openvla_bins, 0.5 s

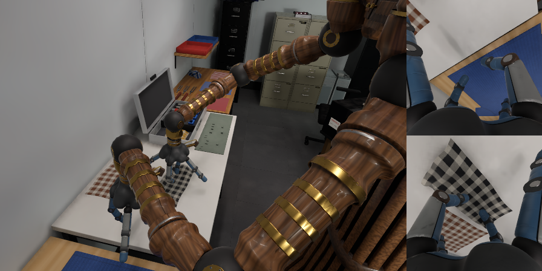R -134 183 1138, -6 85 53, -26 50 -83, 42, tips 0 -30 179, 144 0 159, 0 31 179, -146 0 157. L -222 276 811, -6 85 53, 100 5 3, 50, tips 0 35 179, 146 0 157, 0 -34 179, -143 0 160. Base. Camera 1640, 6 -85 -53

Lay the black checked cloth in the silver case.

125 147 140 128 133 129 54 128 128 128 128 128 128 128 128 128 128 128 128 128 128 128 128 128 128 65 128 128 128 128 128 128 128 128 128 128 128 128 128 128 128
